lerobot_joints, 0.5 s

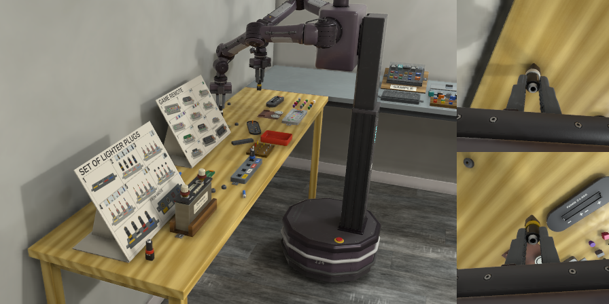R joints 108 28 -122 101 -64 11 17, 476 -128 948, 0 0 -100, -59 -81 0, 17. L joints 89 6 -124 51 -61 20 75, 603 107 856, 0 0 -100, -91 -42 0, 17. Torso joints 779. Base. Camera -359 2368 1661, 35 -85 -40, -93 -38 1
{"right_j1.pos": 107.8, "right_j2.pos": 28.2, "right_j3.pos": -122.4, "right_j4.pos": 101.3, "right_j5.pos": -63.6, "right_j6.pos": 10.5, "right_j7.pos": 17.1, "right_grip.pos": 15, "left_j1.pos": 88.7, "left_j2.pos": 6.4, "left_j3.pos": -124.4, "left_j4.pos": 51.4, "left_j5.pos": -61.0, "left_j6.pos": 19.5, "left_j7.pos": 75.1, "left_grip.pos": 15, "t1.pos": 779.4, "forward.pos": 0.0, "left.pos": 0.0, "turn_left.pos": 0.0}

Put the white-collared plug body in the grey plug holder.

{"right_j1.pos": 107.8, "right_j2.pos": 28.2, "right_j3.pos": -122.4, "right_j4.pos": 101.3, "right_j5.pos": -63.6, "right_j6.pos": 10.5, "right_j7.pos": 17.1, "right_grip.pos": 11, "left_j1.pos": 98.5, "left_j2.pos": 15.4, "left_j3.pos": -122.8, "left_j4.pos": 73.8, "left_j5.pos": -62.5, "left_j6.pos": 15.9, "left_j7.pos": 65.2, "left_grip.pos": 11, "t1.pos": 779.3, "forward.pos": 0.0, "left.pos": 0.1, "turn_left.pos": 0.0}
